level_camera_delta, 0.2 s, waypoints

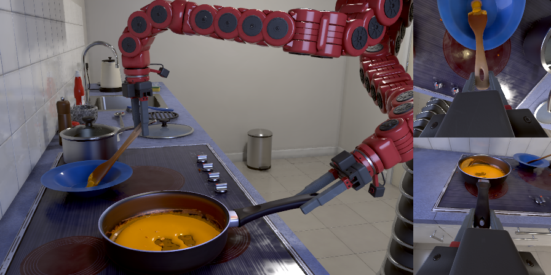R 197 337 724, -83 53 -15, -18 0 98, 33. L -181 260 1033, 3 100 3, -65 0 76, 29. Camera 1315, 0 26 96, 100 0 0

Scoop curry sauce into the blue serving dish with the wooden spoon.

R500499500500500500495 L508499506501500499471
